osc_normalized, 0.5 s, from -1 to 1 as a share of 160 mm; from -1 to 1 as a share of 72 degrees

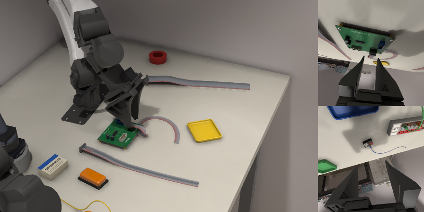R 321 -310 111, 54 16 -83, -4 99 16, 75. L 222 215 42, 65 -6 -76, 9 100 -1, 35. Camera 655 -769 834, -28 77 -57, 94 34 0

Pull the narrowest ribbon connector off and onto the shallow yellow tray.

[0.000, 0.000, 0.000, 0.000, 0.000, 0.000, -1.00, 0.002, 0.013, -0.067, 0.003, 0.101, 0.005, 0.08]
